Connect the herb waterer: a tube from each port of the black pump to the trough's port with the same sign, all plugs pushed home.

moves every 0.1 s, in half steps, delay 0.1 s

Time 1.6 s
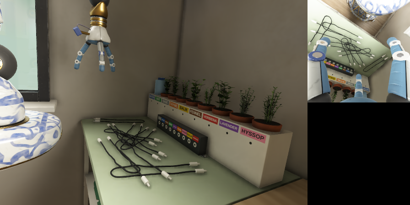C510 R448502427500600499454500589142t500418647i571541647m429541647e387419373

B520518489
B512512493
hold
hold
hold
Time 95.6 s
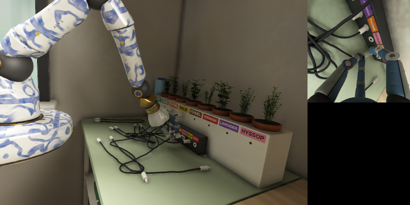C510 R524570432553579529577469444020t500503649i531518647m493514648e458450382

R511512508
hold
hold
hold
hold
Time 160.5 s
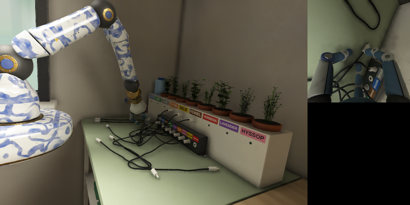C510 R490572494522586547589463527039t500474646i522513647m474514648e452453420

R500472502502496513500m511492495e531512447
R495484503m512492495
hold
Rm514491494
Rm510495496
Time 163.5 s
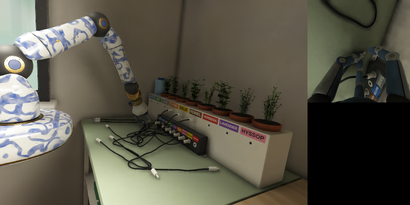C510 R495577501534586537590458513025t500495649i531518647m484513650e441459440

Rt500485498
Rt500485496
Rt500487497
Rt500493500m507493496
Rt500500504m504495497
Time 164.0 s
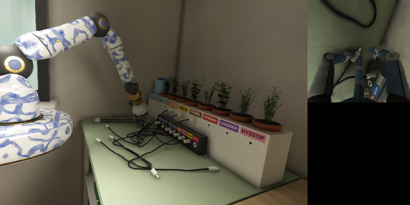C510 R496577501535586537590458513026t500482643i531518647m492506647e441459440

Rt500502505m502497499
Rm501497499
Rt500499502m500496499
Rt500497502m500495498
R503504505
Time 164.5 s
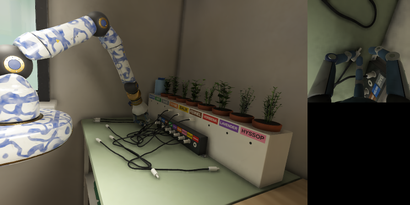C510 R495577501534587537590459513024t500483645i531518647m495505647e441459440

R502500513502498502500
R495500524505494507500t500498501
R492500531505490513500m501497499
R491498533507488518500
R493498533507486518500t500500501m500498500
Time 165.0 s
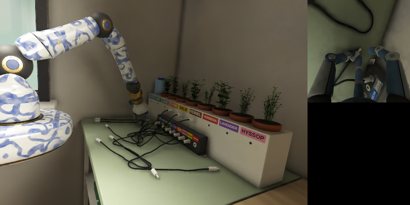C510 R494577505528588539592463516025t500481646i531518647m494503646e447461436

R495496525505490513500t500501501m500499500
R497498516504494509500t500500501m504497498
R498498508
hold
hold
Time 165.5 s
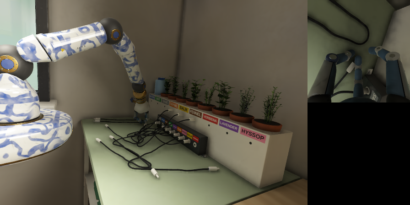C510 R492577511516588544594472522024t500480648i531518647m496501645e457467428

Rt500499499i491495501m493505502
Ri487493500m484510503
R500498500t500499499
R498494498
R499488496
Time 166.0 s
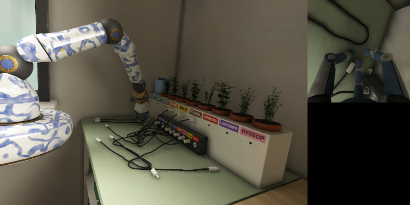C510 R492577511515588544594473522025t500479647i519512647m485509647e457467428

R499482494500498500500
R496478481502492502500
R494480468505488507500
R493486464506484509500
R495492464506482509500
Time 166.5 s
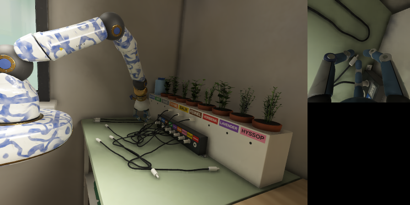C510 R491572506510588547593475528026t500479647i518511647m482510647e459464421

R495498473505486507500
R497498483503492505500
R497500493502496502500
hold
R500500500
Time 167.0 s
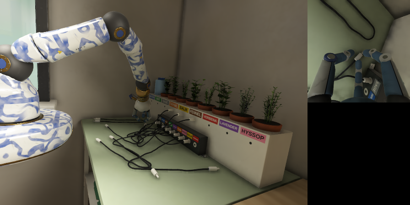C510 R489572501501587550591478535026t500479647i518511647m482510647e466467409

hold
hold
R504504503494504499500
R507508507486510499500
R511514515476518499500
R517518516470524498500e461502582
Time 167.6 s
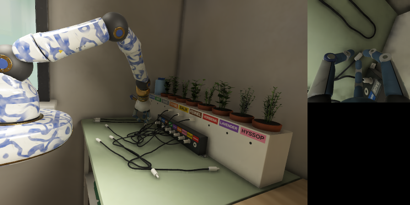C510 R491573502504590543593481532026t500479647i518511647m482510647e464466413

R515520515474520497500e472514566
R512520511484512497500e485518544
R507518504492506498500e493514525
R504510501
R500506500
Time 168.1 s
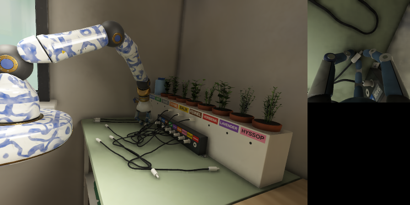C510 R494578504510596527596483523026t500479647i518511647m482510647e458469428

R500502500
hold
hold
Rt500518500i513507500m514492499
Rt500519499m512494500
Rt500515499m512494500
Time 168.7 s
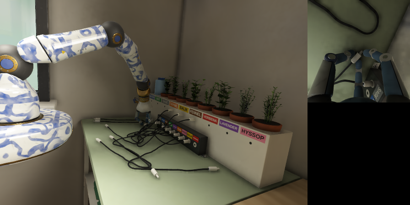C510 R494578504510596527596483523023t500484647i520512647m484509647e458469428

Rm514489497
Rm514486495
hold
Rt500510496m511487494
hold
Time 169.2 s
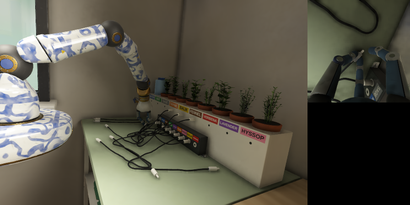C510 R494578504511596527596483523025t500489650i531518647m489510652e458469428

hold
R493502505500496500500
R486500507500490500500
R475500511500484500500
R468500516500478500500
R465500520500476500500
R465500520502476500500
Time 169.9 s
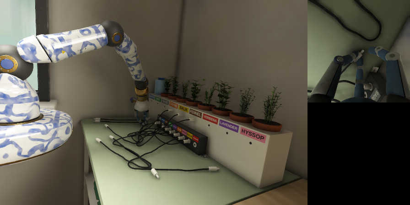C510 R489577506508596528593483534025t500490650i531518647m489511652e458469429

R467500514502474500500
R472500507500476502500
R484500499500486502500
R497500493500494500500
R502500492
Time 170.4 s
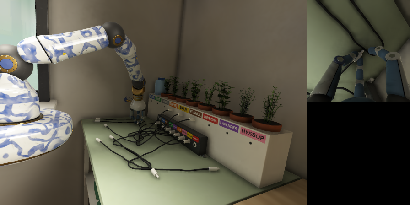C510 R482578509501596529584483552025t500490650i531518647m489511652e459470428

hold
hold
hold
Rt500505498m506493497
Rt500501500m501500500
R500498500t500499500i501501500m499500500
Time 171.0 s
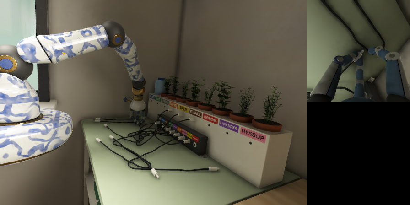C510 R482578508501596529583483552025t500490650i531518647m489511652e459470427

R500496500t500498500i502501500m498500500
R500492500t500498499i503502500m498500499
R501486496502498500500t500497499i503502500m498501499
R506480483509490504500t500491498i507504500m493502497
R512476470519480508500t500489498i505503500m492501496
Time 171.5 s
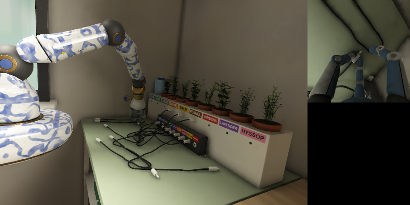C510 R482575508500595531583483554032t500486649i534520647m486513652e459468426

R518484461522476511500t500493498i502501500m495499496
R518494461522476511500t500498499i499499500m499499498
R514500470518480510500i497498500m501499499
R510502480513488507500i496498500
R504502491507494504500i496498500m501499500
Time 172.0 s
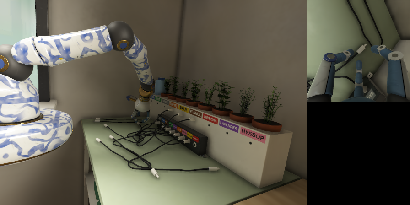C510 R485573499484588546573479565041t500478647i536521647m481512647e470474406

Ri496498500m501499500
Ri496498500
Ri496497500
Ri496497500
Ri496497500
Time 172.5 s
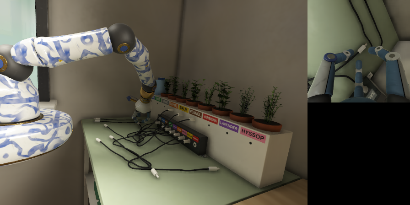C510 R485573498483586547572478566036t500478647i531518647m482511647e472477402

Rt500501500i496498500
R502506502500496500500i496498500
R503514505498492500500i496498500
R505522507498490500500i496498500
R504526509500488500500i496498500
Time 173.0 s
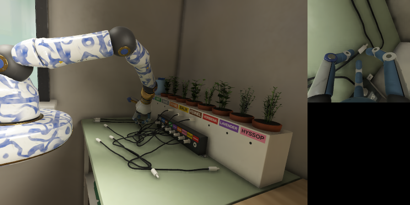C510 R486575499481587546569479569031t500479647i524514647m482511647e472479403

R502520509i495498500
R499512506i496497500
R498506502i497498500m499500500
Rt500499500
Rt500499500
Rm498499500
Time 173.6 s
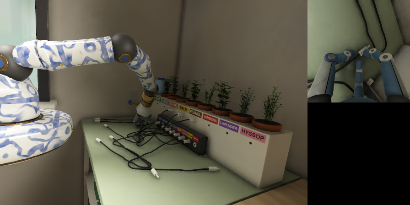C510 R486579500479587545566479572025t500480646i518511647m483511646e473484406

Rt500508500i511506500m508494500
Rt500521497i513507500m515489496
Rm513491497
Ri505503500m509494497
Rt500508497
hold
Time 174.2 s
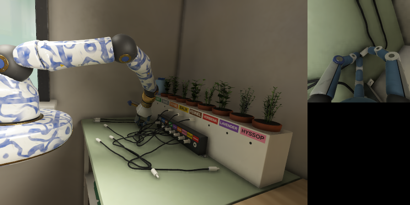C510 R486579500479587545566479572018t500494646i530517647m492507646e473484406

hold
hold
hold
hold
R498494510500504500500
R496488520502512500500
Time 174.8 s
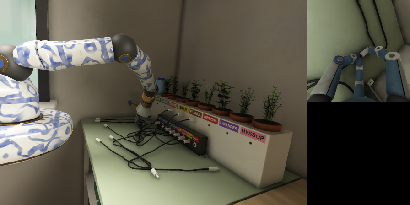C510 R486579500479587545566479572018t500495647i531517647m492507647e473484406

R491480535502524500500
R486472548504534501500
R483464554504542499500
R483458552504548499500
R484454550506552499500
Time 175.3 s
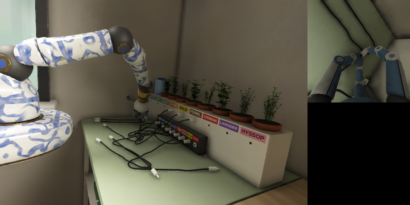C510 R484573511491586551582477552018t500495647i531517647m492507647e468474413

R487452546506554499500
R490450539505558497500
R496450532503562496500
R506452522503562495500
R518456512503562495500
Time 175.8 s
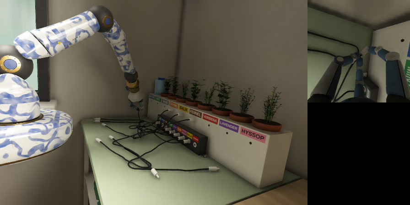C510 R482560522521583552597474502018t500495647i531517647m492507647e443454433

R529460500503562495500
R537468491502560492500
R540480486500548492500
R538492481499532494500
R530500482499520496500
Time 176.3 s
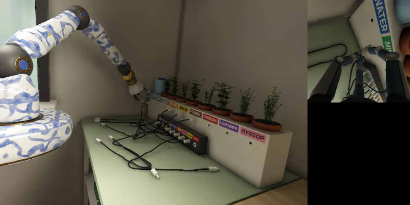C510 R490549522548579538584471455018t500495646i531517647m492507647e415452450

R519502488498512498500
R509502496
hold
R500500498
R498500500500502500500
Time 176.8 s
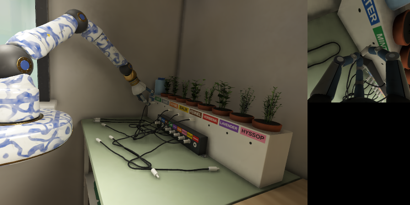C510 R496549519554578531576469444018t500495646i531517647m492507647e413455452

hold
hold
R505502503500508500500e500512508
R509506508500518502500e494524517
R510508510498520502500e494528519
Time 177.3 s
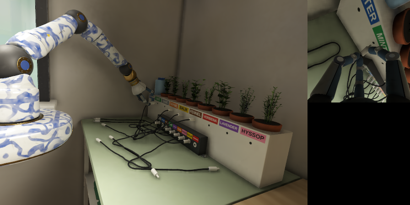C510 R496549519555578529575469441018t500495646i531517647m492507647e413456453

R509504508498516500500e494524517
R505500503500508500500e494514511
Re497504504
R500500500
hold
